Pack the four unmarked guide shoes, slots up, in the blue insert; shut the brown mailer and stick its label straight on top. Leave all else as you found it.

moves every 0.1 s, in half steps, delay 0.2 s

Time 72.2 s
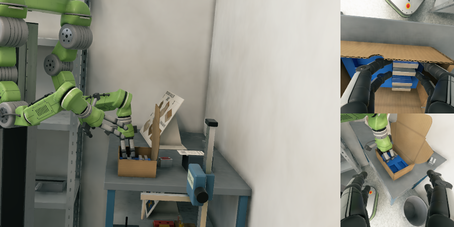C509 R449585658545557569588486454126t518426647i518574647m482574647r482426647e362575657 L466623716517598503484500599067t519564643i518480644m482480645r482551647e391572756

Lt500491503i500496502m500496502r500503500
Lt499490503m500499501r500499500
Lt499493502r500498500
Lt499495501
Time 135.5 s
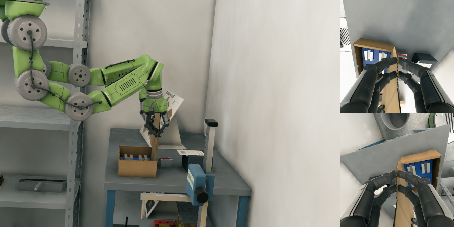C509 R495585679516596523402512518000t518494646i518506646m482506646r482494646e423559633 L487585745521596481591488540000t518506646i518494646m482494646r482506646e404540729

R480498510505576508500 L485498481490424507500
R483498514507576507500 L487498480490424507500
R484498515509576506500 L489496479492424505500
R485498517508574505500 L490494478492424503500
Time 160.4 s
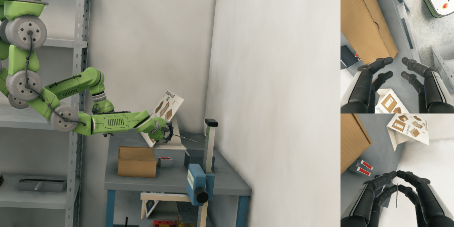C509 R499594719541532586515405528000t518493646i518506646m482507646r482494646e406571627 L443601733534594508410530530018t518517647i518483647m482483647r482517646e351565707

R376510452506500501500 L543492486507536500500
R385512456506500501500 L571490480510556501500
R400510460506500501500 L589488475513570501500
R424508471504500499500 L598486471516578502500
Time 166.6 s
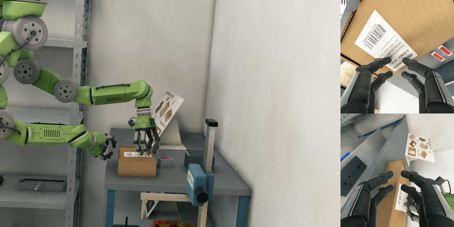C509 R445616704536536586531408525015t518485646i518516647m482515647r482484647e367574599 L487611703519597485563499577022t519518647i518479647m482482647r482518646e399555708

R517546503e518510520 L470506498
R514522500 L455506496i500500501
R503518498 L446508495
Rr500491502 L449508495t500499500i500501500
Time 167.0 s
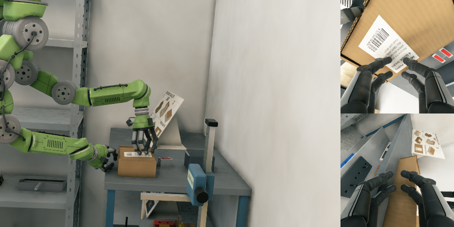C509 R447625705536538585535410525015t518485646i518516647m482515647r482491645e370576602 L484611703519597485563499577023t518520647i518480647m482482647r482518646e396557708

Rr500488502 L453506495
Rr500487502 L461506495i500500499e460524497
R502514499r500485502 L466506496e467520497
Rr500484502 L479504497t501499500e480510499
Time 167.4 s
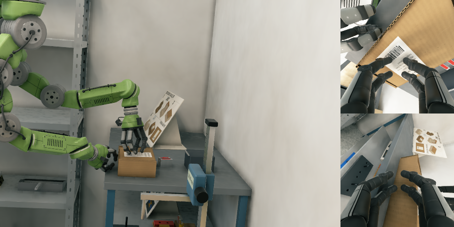C509 R447625704537539584535410526015t518485646i518516647m482515647r482492645e371576603 L472611702520597485563499577021t518519647i518482647m482482647r482518646e384563707

Rr500482503 L492504498e493502500
Rr500482503 Lt501499500e500500500
Rr500482502
Rt500499500m500501500r500481502 Lt500500499m500499500r500501500
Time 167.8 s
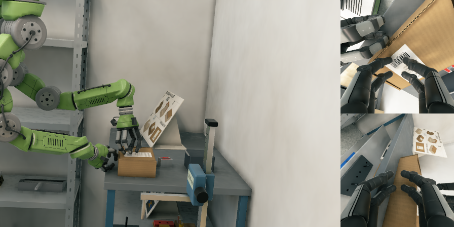C509 R448625705538539584536410526015t518485646i518516647m482515647r482489646e371575603 L469612702519597485563499577021t519518647i518481647m482482647r482518646e382565706

R485508495t500493500i500506500m500506500r500474501 L503490501t500506499i500494500m500493500r500506500
R466496491t500488500i500512500m500512500r500466500 L501470502t500513499i500489500m500488500r500512500
R445478478t500484500i500517500m500516500r500459498 L482448509499498498500t500517500i500484500m500484500r500516500
R432458461t500483500i500518500m500518500r500453496 L451438520498496497500t500517500i500482500m500482500r500518500
R437434436t500482500i500519500m500519500r500460494 L423436531497494495500t500517500i500481500m500481500r500519500
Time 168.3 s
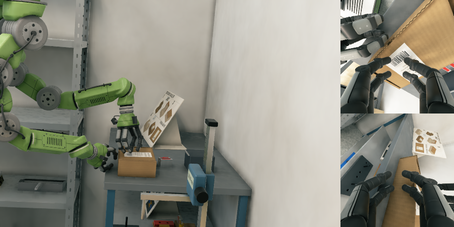C509 R445623704537539584535410526031t518476647i518523647m482523647r482480645e368573598 L469608702519597485563500577036t519527646i518475647m482474647r482525647e381563707

R452418416t500484500i500517500m500517500r500487499 L409436540496494493500t500513500i500485500m500485500r500515500
R490426418r500507503 L405438545494494494500r500509500
R533440438r500515505 L408440546495494496500
R557462463 L418446542495494496500
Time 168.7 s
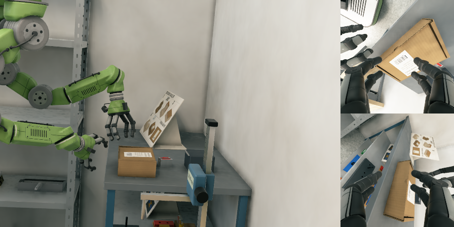C509 R434611689536539585535410526073t518455647i518544647m482544647r482438642e351565591 L453595709524596483560499580076t519547646i518454647m482454647r482546647e366563708

R554482484 L429454537496496498500
R534494494m500501500 L447466528497496499500
R515498497r500501500 L462476518497498499500
L477486508
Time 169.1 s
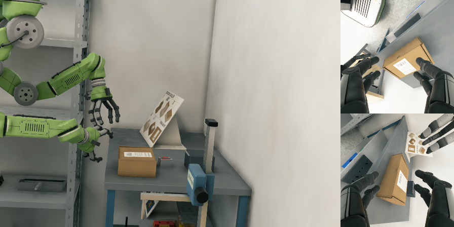C509 R443604682536538585534410526080t518452647i518548647m482547647r482451647e351567601 L437583717529594482556499583080t519548646i518452647m482452647r482548647e353560708

R498498497 L489494502500500500500
hold
hold
L500500500
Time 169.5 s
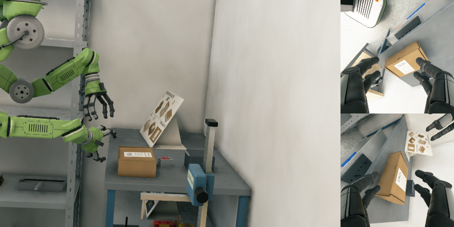C509 R444604682536538585535410526080t518452647i518548647m482548647r482452647e351567602 L433581719530594481556499583080t519548646i518452647m482452647r482548647e352560707

hold
R500500500
hold
hold
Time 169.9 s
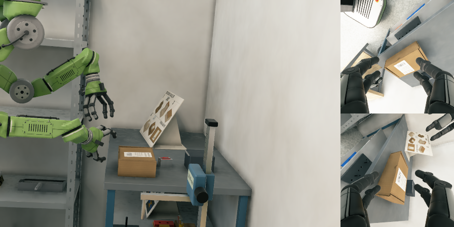C509 R444604682536538585535410526080t518452647i518548647m482548647r482452647e351567602 L433581719529594481556499583080t519548646i518452647m482452647r482548647e352559707

R499500498
hold
R500500500
hold
